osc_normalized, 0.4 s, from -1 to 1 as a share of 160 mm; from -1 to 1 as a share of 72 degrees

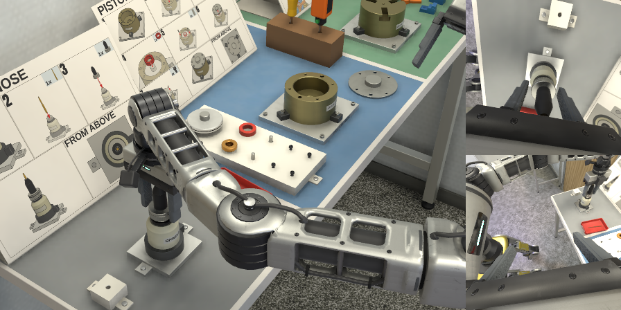R 276 -78 1197, 3 74 -67, 100 2 6, 110. L 590 286 961, 1 0 -100, 100 10 1, 55. Camera -112 851 1815, 53 -56 -64, -73 -68 -1

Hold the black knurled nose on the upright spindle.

[0.000, 0.000, 0.000, 0.000, 0.000, 0.000, -1.00, 0.001, 0.002, 0.002, 0.000, -0.001, 0.021, 0.45]
